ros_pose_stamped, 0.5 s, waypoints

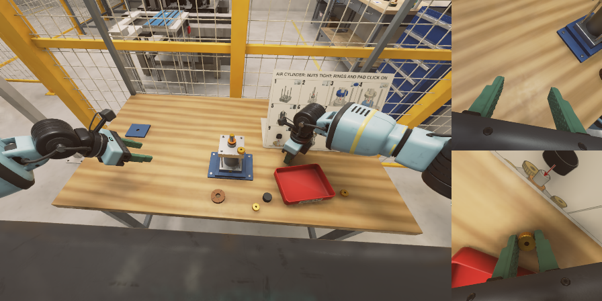R 537 -225 15, 0 0 -100, 77 -64 0, 24. L 455 294 125, 45 -45 -77, -71 -71 0, 64. Base. Camera 134 4 557, 62 3 -78, 6 -100 0
right_pose: {position: {x: 0.5374, y: -0.2249, z: 0.0146}, orientation: {x: 0.904, y: 0.427, z: -0.001, w: 0.000}}
right_gripper: {position: 0.0237}
left_pose: {position: {x: 0.4554, y: 0.2945, z: 0.1247}, orientation: {x: 0.869, y: -0.360, z: 0.314, w: 0.132}}
left_gripper: {position: 0.0643}
base: {forward: 0.0000, left: 0.0000, turn_left: 0.000}

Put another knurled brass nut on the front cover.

right_pose: {position: {x: 0.5367, y: -0.2016, z: 0.0798}, orientation: {x: 0.826, y: 0.564, z: 0.001, w: 0.001}}
right_gripper: {position: 0.0003}
left_pose: {position: {x: 0.4557, y: 0.2945, z: 0.1250}, orientation: {x: 0.869, y: -0.360, z: 0.314, w: 0.132}}
